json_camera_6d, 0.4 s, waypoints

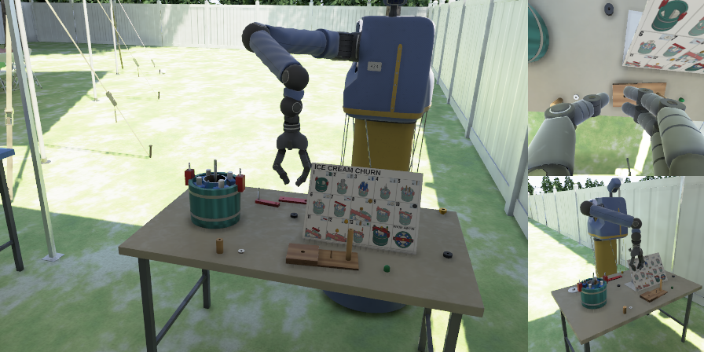R 104 11 1597, 4 95 32, 97 3 -23, 22, tips 0 -23 177, 15 22 178, -15 21 178. Base. Camera 822, 1 -94 -35
{"arm": {"position": [0.104, 0.011, 1.597], "rotation": [0.225, -0.319, 0.921, 0.973, 0.033, -0.226], "gripper": 0.022, "thumb": [0.000, -0.023, 0.177], "index": [0.015, 0.022, 0.178], "middle": [-0.015, 0.021, 0.178]}, "base": [0.000, 0.000, 0.000]}

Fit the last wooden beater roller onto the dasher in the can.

{"arm": {"position": [0.242, 0.062, 1.521], "rotation": [0.652, -0.244, 0.718, 0.758, 0.194, -0.622], "gripper": 0.022, "thumb": [0.000, -0.023, 0.177], "index": [0.015, 0.022, 0.178], "middle": [-0.015, 0.021, 0.178]}, "base": [0.000, 0.000, 0.000]}
